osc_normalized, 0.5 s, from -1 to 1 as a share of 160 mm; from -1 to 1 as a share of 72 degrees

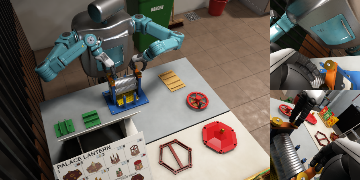R 394 -83 255, 0 0 -100, 88 47 0, 31, tips 11 23 124, 21 69 125, 4 68 125. L 436 86 256, 0 0 -100, 69 72 0, 31, tips 21 -25 124, 22 -71 125, 3 -70 124. Base. Camera 1345 -328 1246, -59 25 -76, 40 92 0

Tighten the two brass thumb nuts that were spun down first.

[0.151, -0.006, 0.019, -0.002, 0.001, 0.281, 0.22, 0.007, 0.000, 0.007, 0.000, 0.003, 0.006, 0.000, 0.000, 0.000, -0.154, -0.001, 0.021, 0.000, 0.003, 0.282, 0.22, -0.016, 0.001, 0.001, 0.000, 0.000, 0.000, 0.006, -0.001, 0.006, 0.000, 0.000, 0.000]
